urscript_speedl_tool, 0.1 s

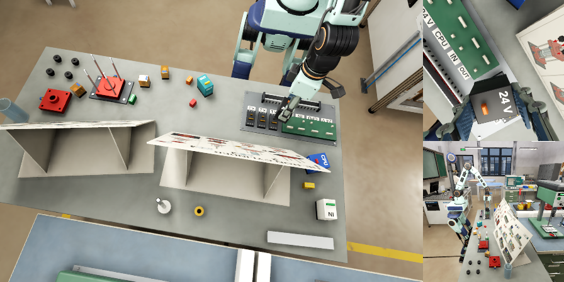R 277 653 395, -2 100 0, -43 0 -90, 55. Base. Camera 778, 5 92 39, 100 -5 0

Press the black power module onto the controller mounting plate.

speedl(in_tool([0.231, -0.053, 0.010, 0.03, -0.01, -0.42]), a=5)
rq_move(170)
set_base([0.000, 0.000, 0.00])
